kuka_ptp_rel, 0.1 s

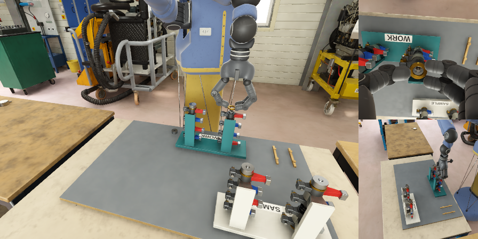R joints 115 20 -115 107 -68 18 101, 719 -14 207, 0 0 -100, 28 96 0, 21, tips 0 -24 159, 15 20 160, -15 20 160. Torso joints 686. Base. Camera 1342 -215 525, -86 0 -51, 1 100 -1

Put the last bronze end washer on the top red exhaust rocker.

PTP_REL {A1 -0.34, A2 -0.05, A3 -0.10, A4 -0.05, A5 0.14, A6 -0.36, A7 -0.01}
GRIP(6.4)
